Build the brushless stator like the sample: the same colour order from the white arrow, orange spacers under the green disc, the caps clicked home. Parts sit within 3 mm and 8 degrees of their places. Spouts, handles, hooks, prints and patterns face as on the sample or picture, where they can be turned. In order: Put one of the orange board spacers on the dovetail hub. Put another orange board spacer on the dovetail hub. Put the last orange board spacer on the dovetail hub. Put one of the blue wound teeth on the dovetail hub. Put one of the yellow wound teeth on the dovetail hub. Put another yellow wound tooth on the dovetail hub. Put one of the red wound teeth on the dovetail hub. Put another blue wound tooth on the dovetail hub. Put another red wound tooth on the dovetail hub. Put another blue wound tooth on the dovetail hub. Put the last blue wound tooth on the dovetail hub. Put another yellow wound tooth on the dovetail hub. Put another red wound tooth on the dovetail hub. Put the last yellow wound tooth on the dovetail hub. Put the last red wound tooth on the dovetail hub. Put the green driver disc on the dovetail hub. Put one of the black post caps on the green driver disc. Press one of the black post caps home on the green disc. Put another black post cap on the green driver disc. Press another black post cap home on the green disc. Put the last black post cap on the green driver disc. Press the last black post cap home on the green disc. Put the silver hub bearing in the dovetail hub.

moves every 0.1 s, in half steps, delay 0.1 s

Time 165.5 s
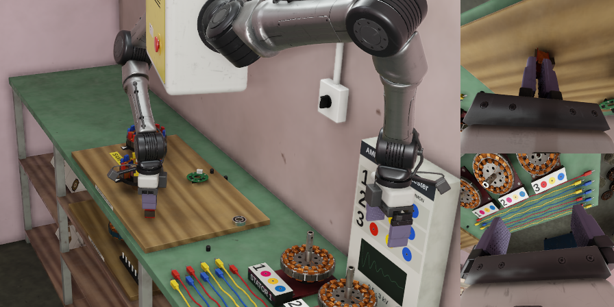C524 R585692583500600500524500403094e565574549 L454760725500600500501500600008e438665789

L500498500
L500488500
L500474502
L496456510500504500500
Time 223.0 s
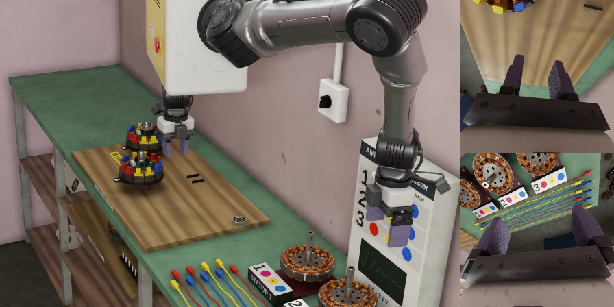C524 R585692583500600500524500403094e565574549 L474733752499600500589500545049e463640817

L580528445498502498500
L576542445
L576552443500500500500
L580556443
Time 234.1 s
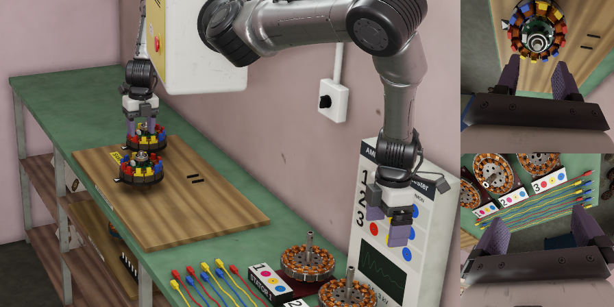C524 R585692583500600500524500403094e565574549 L444719772499600500590500544059e456609823

L500442500
L500462500
L500482500
hold
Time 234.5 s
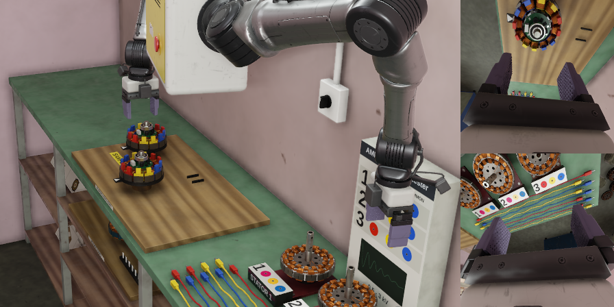C524 R585692583500600500524500403094e565574549 L444708772499600500590500544070e457600824

hold
hold
hold
hold
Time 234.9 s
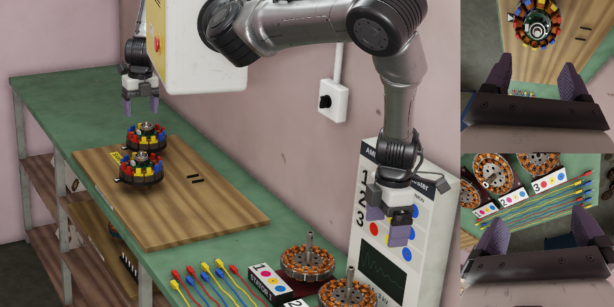C524 R585692583500600500524500403094e565574549 L444708772500600500590500544070e457600824

hold
hold
hold
hold
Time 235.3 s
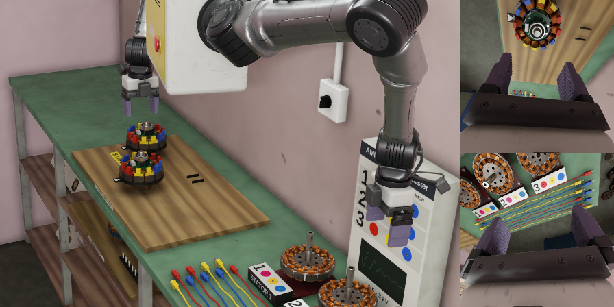C524 R585692583500600500524500403094e565574549 L444708772500600500590500544070e457600824

done
